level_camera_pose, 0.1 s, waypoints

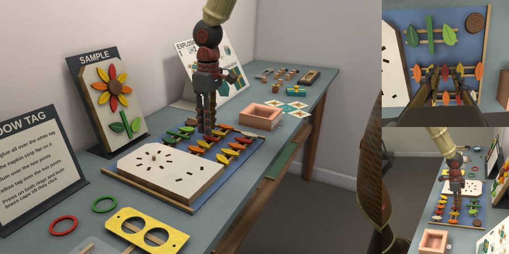R 45 398 836, 0 100 0, 57 0 82, 31. Camera 465, -1 43 90, 100 3 0
R511600459500600500557500582031

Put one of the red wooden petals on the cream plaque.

R511601459501600499557500582031
